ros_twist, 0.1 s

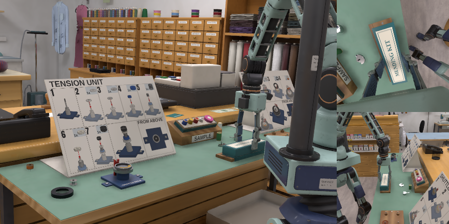R 437 136 49, 0 0 -100, -74 -67 0, 56. Base. Camera -927 457 410, 98 -2 -19, -1 -100 5

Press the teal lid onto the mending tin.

twist: {linear: {x: 0.000, y: 0.000, z: -0.015}, angular: {x: 0.00, y: 0.00, z: 0.00}}
gripper: {position: 0.045}
cmd_vel: {linear: {x: 0.000, y: 0.000}, angular: {z: 0.00}}
